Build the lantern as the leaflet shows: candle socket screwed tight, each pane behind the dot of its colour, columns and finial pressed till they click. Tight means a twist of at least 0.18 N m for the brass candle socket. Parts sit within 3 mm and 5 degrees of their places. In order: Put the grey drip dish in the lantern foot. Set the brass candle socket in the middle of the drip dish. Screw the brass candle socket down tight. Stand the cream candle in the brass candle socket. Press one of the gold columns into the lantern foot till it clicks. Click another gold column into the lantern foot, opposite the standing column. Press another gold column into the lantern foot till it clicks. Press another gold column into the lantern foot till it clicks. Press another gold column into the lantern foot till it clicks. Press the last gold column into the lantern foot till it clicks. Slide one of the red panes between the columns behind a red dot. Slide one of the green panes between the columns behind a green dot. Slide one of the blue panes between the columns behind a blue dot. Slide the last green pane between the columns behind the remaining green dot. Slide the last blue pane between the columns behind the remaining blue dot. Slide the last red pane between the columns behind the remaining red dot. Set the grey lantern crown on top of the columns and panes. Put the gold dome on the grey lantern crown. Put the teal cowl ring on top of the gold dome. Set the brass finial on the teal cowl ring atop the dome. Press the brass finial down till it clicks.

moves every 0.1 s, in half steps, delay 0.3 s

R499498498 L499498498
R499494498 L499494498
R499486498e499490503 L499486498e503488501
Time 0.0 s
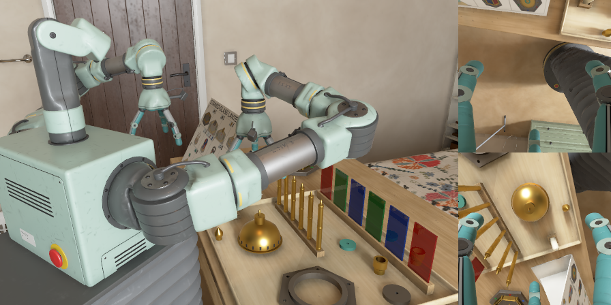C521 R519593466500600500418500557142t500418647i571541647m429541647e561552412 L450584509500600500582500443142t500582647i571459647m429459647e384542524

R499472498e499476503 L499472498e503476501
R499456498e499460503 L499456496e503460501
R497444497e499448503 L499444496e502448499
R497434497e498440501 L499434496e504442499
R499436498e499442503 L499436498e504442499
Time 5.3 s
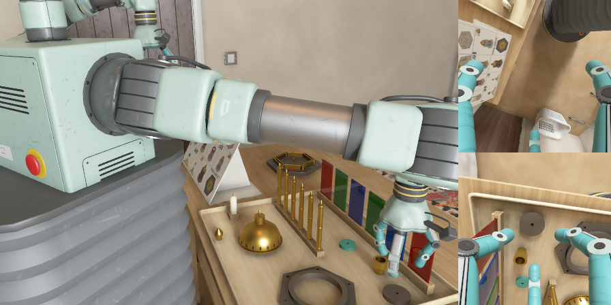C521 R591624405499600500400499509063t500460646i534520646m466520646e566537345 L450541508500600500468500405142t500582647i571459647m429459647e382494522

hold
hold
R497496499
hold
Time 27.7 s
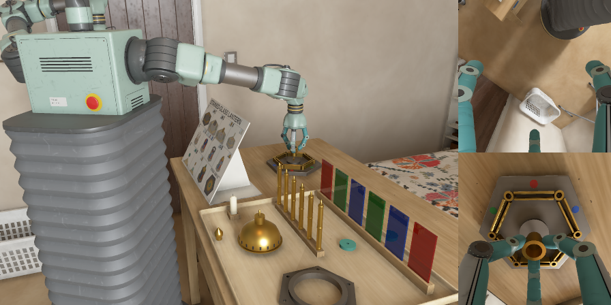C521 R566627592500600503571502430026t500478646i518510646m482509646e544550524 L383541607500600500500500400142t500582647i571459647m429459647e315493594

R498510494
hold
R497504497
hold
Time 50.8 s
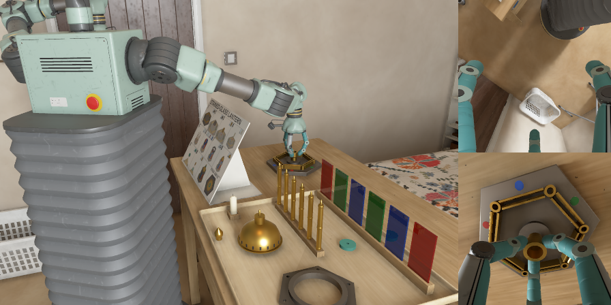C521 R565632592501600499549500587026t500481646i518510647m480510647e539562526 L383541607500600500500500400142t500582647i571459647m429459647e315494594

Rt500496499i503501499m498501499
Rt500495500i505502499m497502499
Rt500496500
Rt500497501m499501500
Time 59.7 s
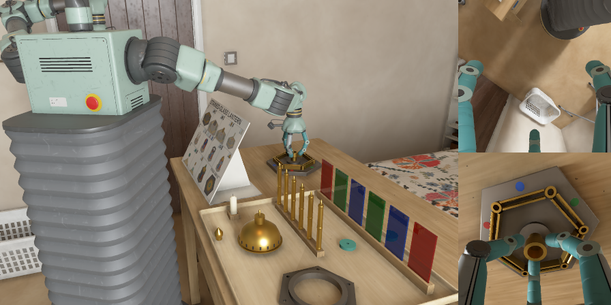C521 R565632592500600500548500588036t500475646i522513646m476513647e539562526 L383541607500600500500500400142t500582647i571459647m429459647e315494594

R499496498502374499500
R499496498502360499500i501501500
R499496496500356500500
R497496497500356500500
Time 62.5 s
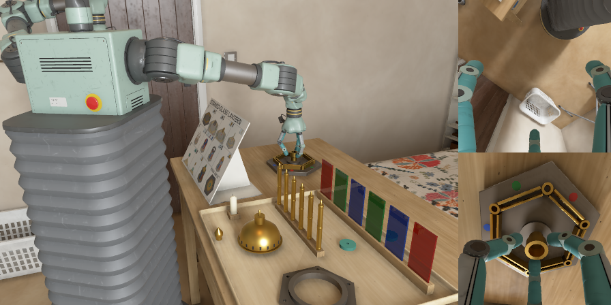C521 R565632592500600499600500505039t500473647i524514647m476514647e543548529 L383541607500600500500500400142t500582647i571459647m429459647e315494594

hold
Rt500505500i497498500m504497500
Ri496497500m505497500
Rt500506500m505497500
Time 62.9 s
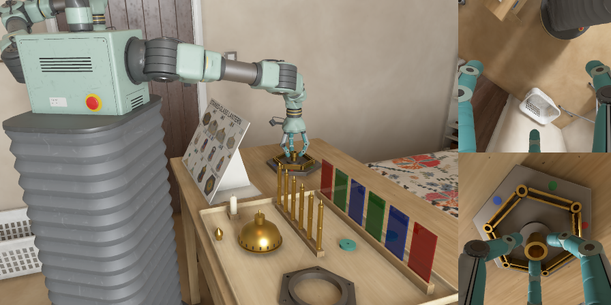C521 R565632592500600500583500555039t500473647i524514647m476514647e544547529 L383541607500600500500500400142t500582647i571459647m429459647e315494594

Rt500505500i496498500m503499500
Rt500504500i496498500m501500499
Rt500503498i496498498m506497497
Rt500510495i488493494m515491493
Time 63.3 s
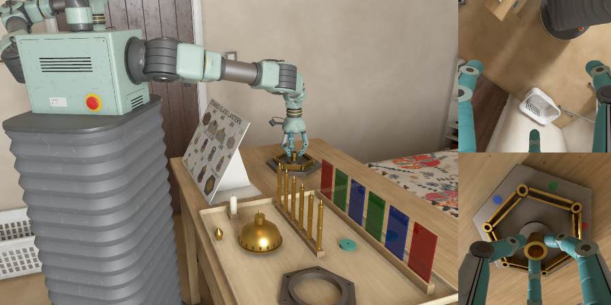C521 R565632592501600499583500555030t500479647i521512647m479512647e544547529 L383541607500600500500500400142t500582647i571459647m429459647e315494594

Rt500514493i483490490m520488490
R497496497500506500500t500513494i483490491
R495494497500542500500
R495494497500584500500i484491492m518490491
R495494497500618500500
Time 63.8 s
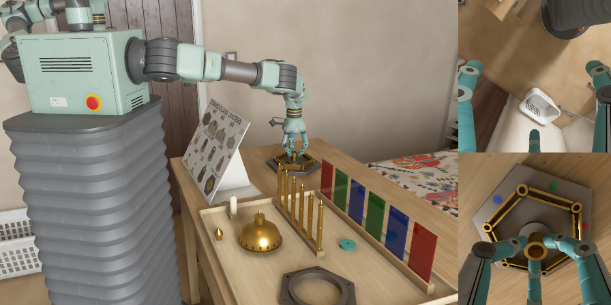C521 R565632592500600499584500555026t500481646i519511646m481511646e544547529 L383541607500600500500500400142t500582647i571459647m429459647e315494594

R495494497500632500500t500514493i480490490m519487489
R497494497500636500500t500516492i478489488m521485487
R497496497502636499500t500518491i475488486m523484486
R497494497500636500500
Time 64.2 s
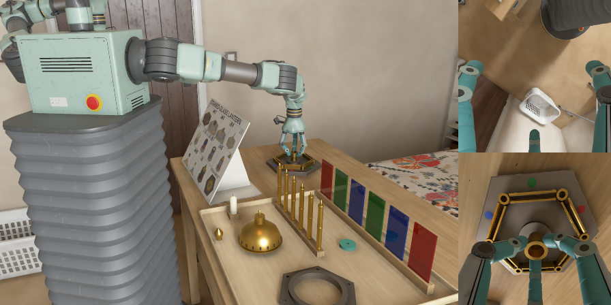C521 R565632592500600499599500512026t500482646i520510646m482512646e543547529 L383541607500600500500500400142t500582647i571459647m429459647e315494594

R497494497500636500500e493518504
R497494497500636500500m522484486
R496494495500636500500
R496494495500636500500i474490485m521484486
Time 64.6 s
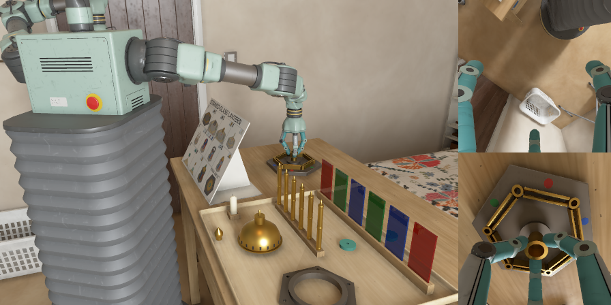C521 R565632592500600500573500432025t500482646i520510646m483512646e543549529 L383541607500600500500500400142t500582647i571459647m429459647e314494594

R496494495500636500500
R494494495500638500500
R494494494500636500500
R494494494498636501500
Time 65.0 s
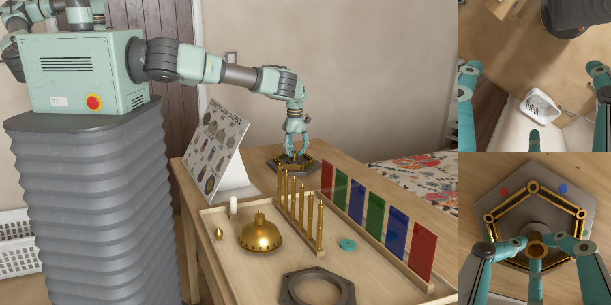C521 R566632592499600500514500401025t500481646i520509646m483511646e543551528 L383541607500600500500500400142t500582647i571459647m429459647e314494594

R492494494498636501500
R492494494498636501500i474492486
R492494494500636500500
R492494496500636500500
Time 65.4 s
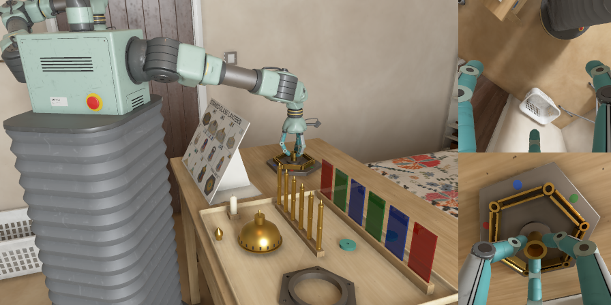C521 R566632592500600500433500426025t500480646i519509646m482510646e543553527 L383541607500600500500500400142t500582647i571459647m429459647e314494594

R491494497501636502500
R491494497501636502500i477491487
R491494497501636502500
R491494499501636502500
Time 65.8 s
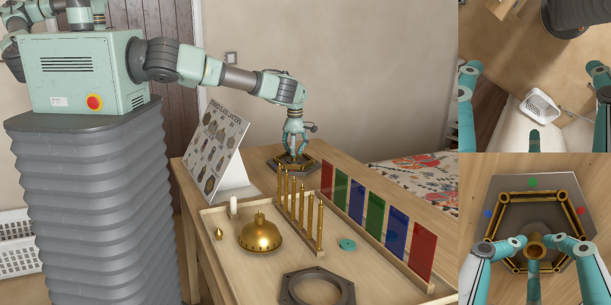C521 R566632592501600501401501485025t500480646i518510646m481509646e542554526 L383541607500600500500500400142t500582647i571459647m429459647e314494594

R491494499498636501500
R491494499498636501500
R491494499501636502500e488522510
R491494499501638502500e486526509
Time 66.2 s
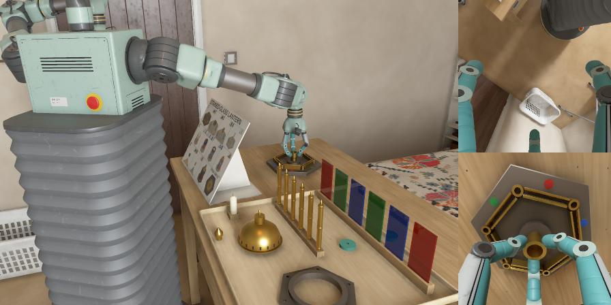C521 R566632592501600501419500559025t500480646i518509646m481510646e542556526 L383541607500600500500500400142t500582647i571459647m429459647e314494594

R491494499501630502500t500519490i475494487m520481486e486524509
R491494499501594502500i473496487m518478486
R494492500500552500500i474501488m517474486
Ri474504489m514470486
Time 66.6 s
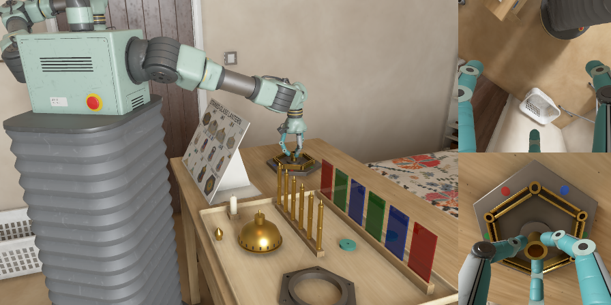C521 R566632591500600500483500599025t500481646i520505645m485515646e541559526 L383541607500600500500500400142t500582647i571459647m429459647e314494594

Ri474506489m513468486
Rt501519490i474507489m513467485
hold
Rt500510496i487500495m510484493
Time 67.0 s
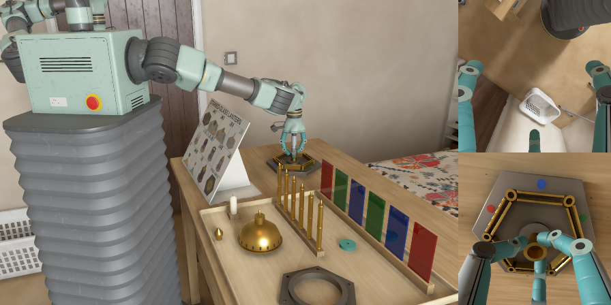C521 R565632591501600500514500599024t500481646i519502644m486518646e540561526 L383541607500600500500500400142t500582647i571459647m429459647e314494594

Rt500501500i500499500m501500500
Rt500499500i501501500m499501500
R496492499t500498500i502502500m498501500
Rt500497499i503503499m497501499
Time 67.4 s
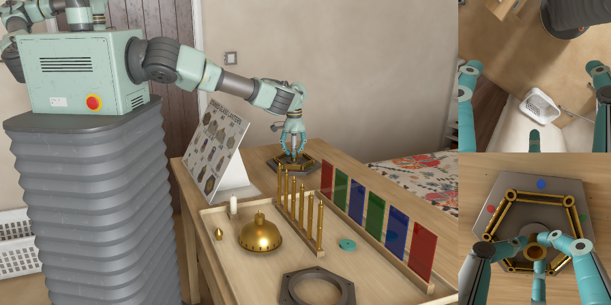C521 R565632591501600500514500599026t500480646i519501645m485519646e540561526 L383541607500600500500500400142t500582647i571459647m429459647e315494594

Rt500493499i506506500m493501499
Rt500492499i505508501m492498500
Rt500495501i503508502m494496501
Rt500498501i501506502m496496501
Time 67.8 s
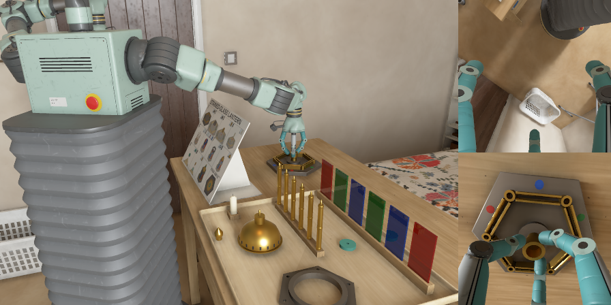C521 R565631592500600500515500599032t500477646i522503644m483520646e540561526 L383541607500600500500500400142t500582647i571459647m429459647e315494594

Ri500504501
R499496496m499498500
R499498496i500502500
hold
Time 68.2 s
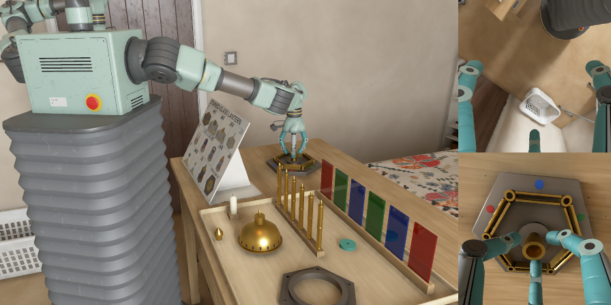C521 R565631592500600500515500599043t500470647i525513647m475516647e540561526 L383541607500600500500500400142t500582647i571459647m429459647e315494594

hold
hold
R497476499
R496454495
R494428481502492499500
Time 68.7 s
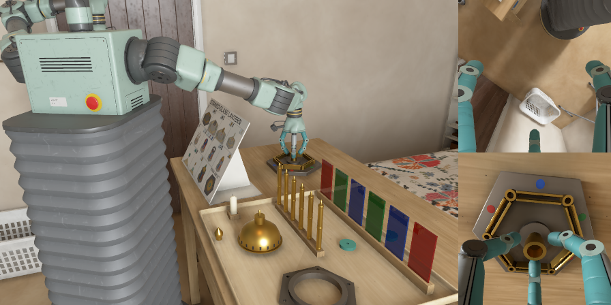C521 R565632592500600500515500599043t500470647i525515647m474515647e540561526 L383541607500600500500500400142t500582647i571459647m429459647e315494594

R488420462500480500500t500504500i497498500m504498500
R481430439500466500500t500505500i496497500m504497500
R476450424500458500500t500502500i498499500m502499500
R473468414500454500500t500506498i493496497m507496497
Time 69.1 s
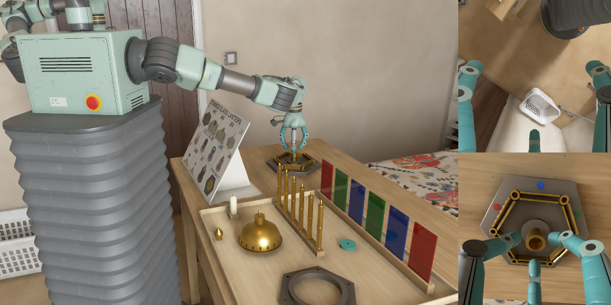C521 R565623589501600500511500599042t500471647i525514647m475515647e543557522 L383541607500600500500500400142t500582647i571459647m429459647e315494594

R472474412500452500500t500502500i498499500m502499500
R472476412499450503500t500505499i494496498m507496498
R472476412499450503500t500509496i489493495m512493495
R472476412499450503500t500498501i502501501m498501501
